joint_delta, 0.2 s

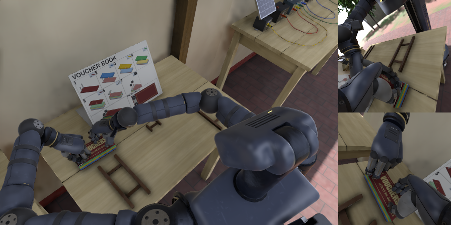R joints 82 -7 -94 71 -120 52 -133, 521 234 54, -4 8 -100, 73 68 3, 34, tips 14 24 122, 21 72 125, 5 74 124, -12 75 122, -27 77 109. L joints 74 62 -80 79 123 -89 -99, 481 335 62, 1 -5 -100, 39 92 -4, 17, tips 15 -29 124, 24 -61 125, 6 -62 126, -10 -42 56, -22 -42 51. Torso joints 621. Base. Camera -34 313 928, 52 -37 -77, -47 -88 10

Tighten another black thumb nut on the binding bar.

R480496486484488484501498t501501501i500500500m500500501r500500500l500500500 L491512504504506534540505t500503500i500497500m500497500r499500500l500500500 T499 B500500500
